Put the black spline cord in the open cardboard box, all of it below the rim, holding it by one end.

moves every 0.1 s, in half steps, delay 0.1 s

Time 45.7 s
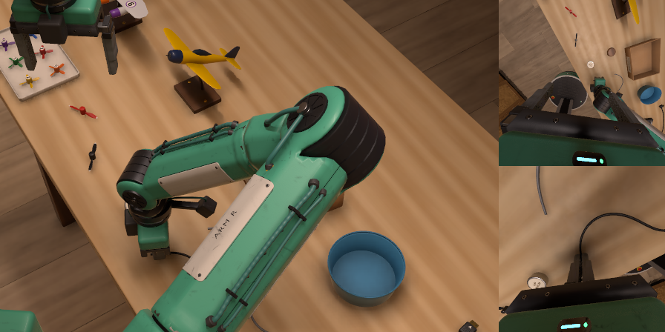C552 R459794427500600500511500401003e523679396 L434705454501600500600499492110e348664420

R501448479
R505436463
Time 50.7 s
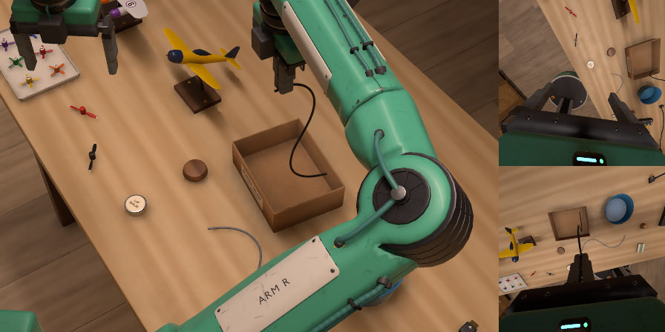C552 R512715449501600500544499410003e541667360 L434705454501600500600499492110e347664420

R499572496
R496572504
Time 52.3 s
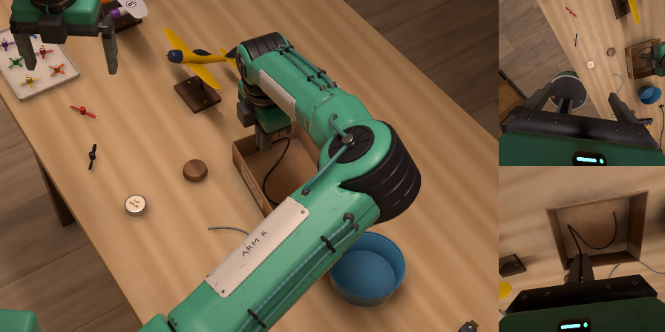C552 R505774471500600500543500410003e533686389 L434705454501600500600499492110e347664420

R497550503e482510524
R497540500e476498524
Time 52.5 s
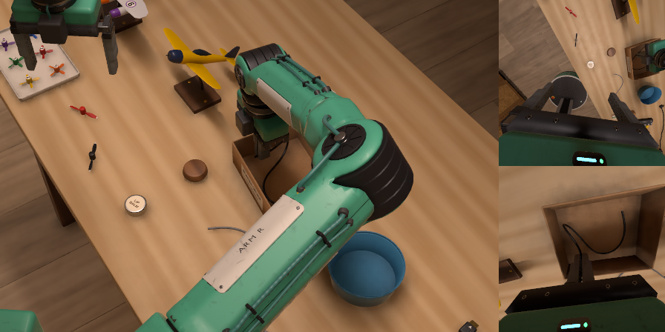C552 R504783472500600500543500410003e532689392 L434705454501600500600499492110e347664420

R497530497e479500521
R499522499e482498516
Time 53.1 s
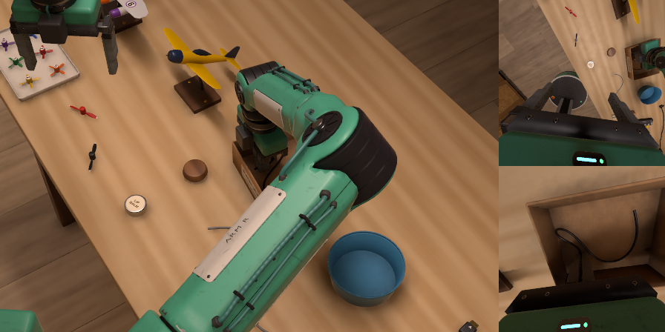C552 R504792473500600500543500410003e527688396 L434705454501600500600499492110e347664420

R499498499500500500513
hold
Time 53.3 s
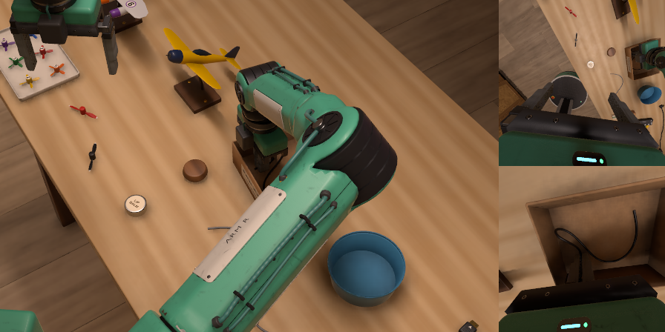C552 R504792473500600500543500410005e527688396 L434705454501600500600499492110e347664420

hold
hold
R497488497
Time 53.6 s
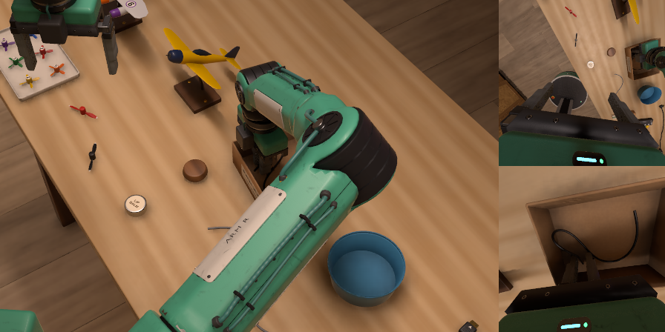C552 R504792473500600500543500410016e527688396 L434705454501600500600499492110e347664420

R497472497
R499450499
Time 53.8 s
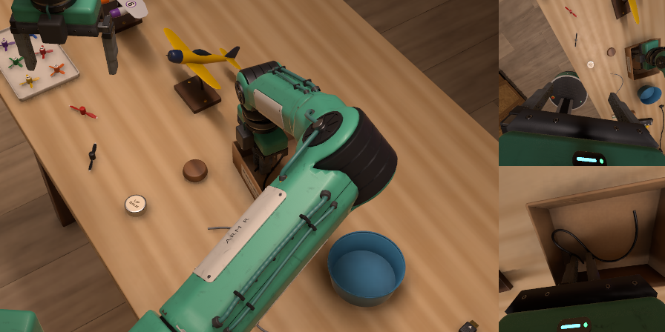C552 R504791473500600500543500410016e527688396 L434705454501600500600499492110e347664420

R499426499
R500408497500500500520
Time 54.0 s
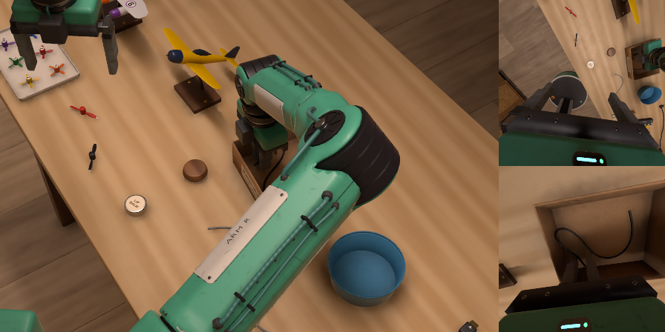C552 R504786473500600500543500410016e528685394 L434705454501600500600499492110e347664420

R499398496
R497402497500500500537
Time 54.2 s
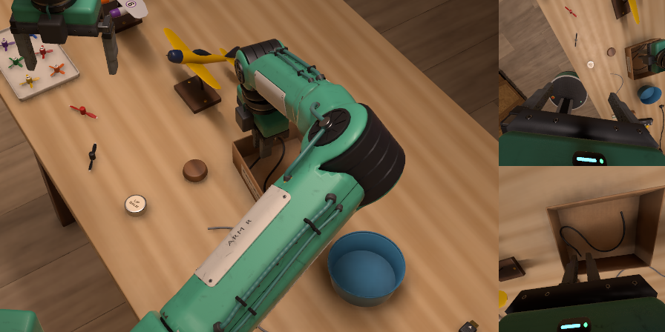C552 R505777473500600501543500410024e529681391 L434705454501600500600499492110e347664420

R499412499
R499430499499500499509
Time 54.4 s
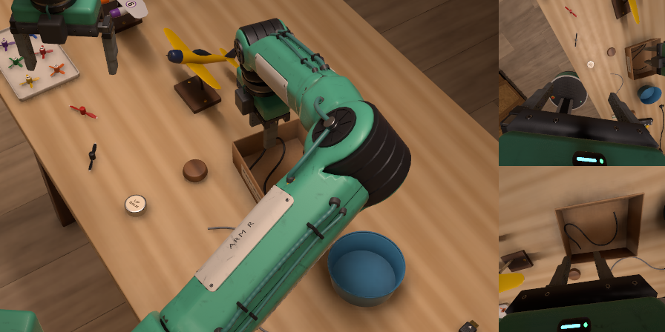C552 R504766472500600501543501410057e529677388 L434705453501600500600499492110e347664420

R497450497
R497470497
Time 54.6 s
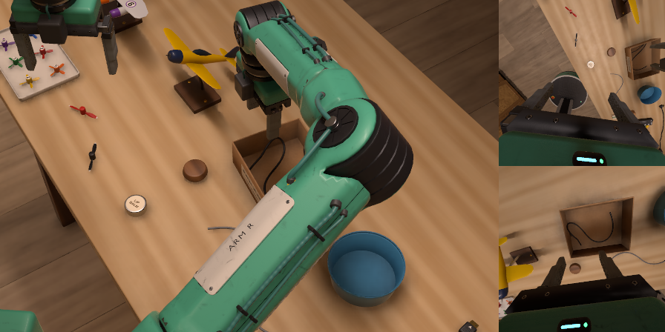C552 R505758472500600500543500410066e529674386 L434705454501600500600499492110e347664420

R499486499
hold
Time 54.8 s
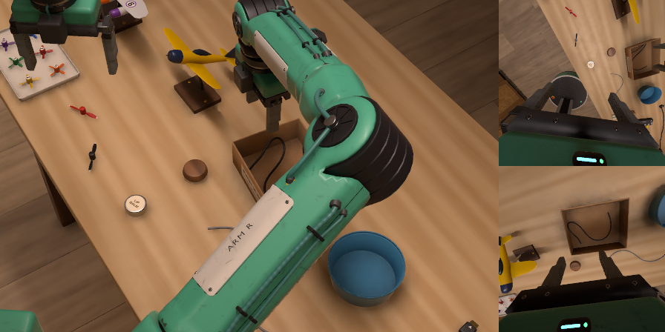C552 R504755472500600500543500410066e529673386 L434705454501600500600499492110e347664420

hold
hold
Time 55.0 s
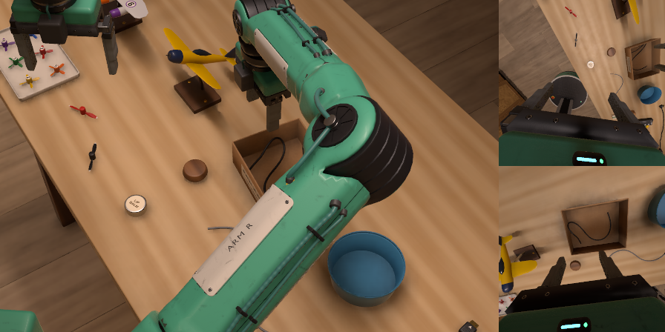C552 R505754473500600500543500410066e529673386 L434705454501600500600499492110e347664420

hold
hold
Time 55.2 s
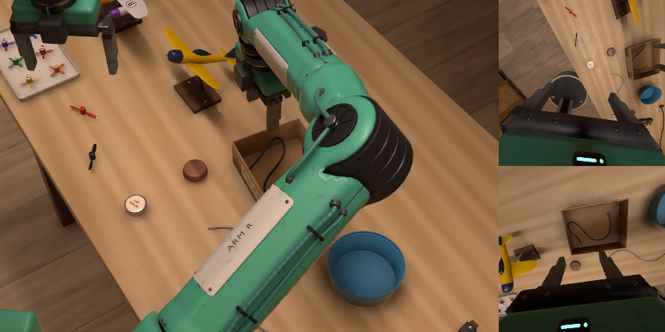C552 R505754473500600500543500410066e529673386 L434705454501600500600499492110e347664420

hold
hold
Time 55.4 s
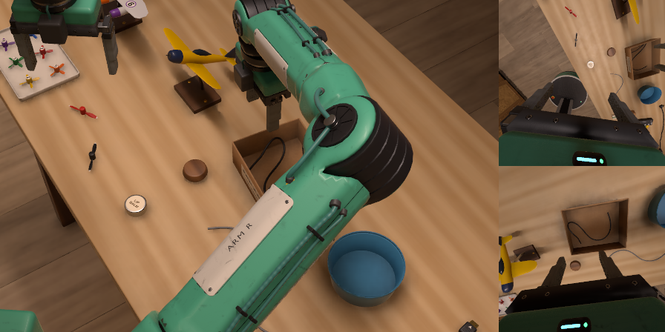C552 R505754473500600500543500410066e529673386 L434705454501600500600499492110e347664420

hold
hold
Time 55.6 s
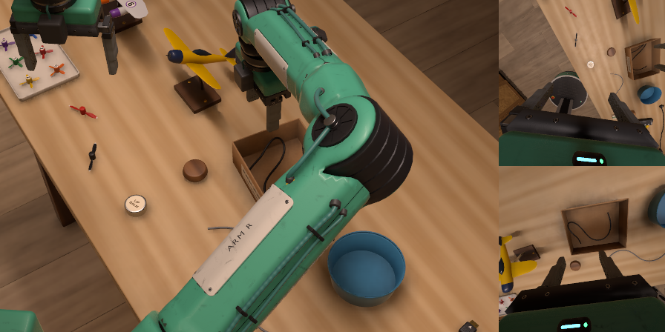C552 R505754473500600500543500410066e529673386 L434705454501600500600499492110e347664420

done
